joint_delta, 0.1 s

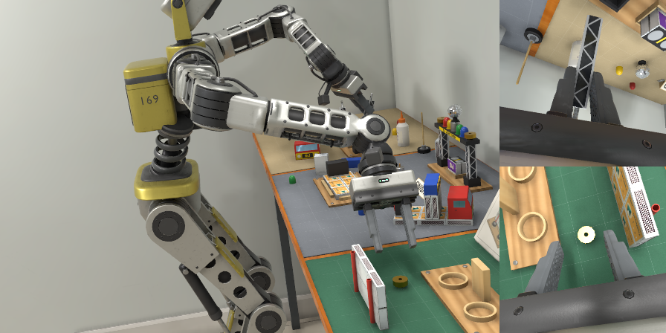R joints 79 86 -97 82 -129 75 100, 352 -692 68, -4 -63 -78, -100 5 0, 47. L joints 103 15 -110 101 -116 81 -71, 511 52 132, 56 19 -80, -32 95 0, 17. Torso joints 377. Base. Camera 73 -1685 542, 5 96 -29, 99 -9 -14

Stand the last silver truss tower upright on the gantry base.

R500500500501500501500500 L517522457584409478534497 B500500500
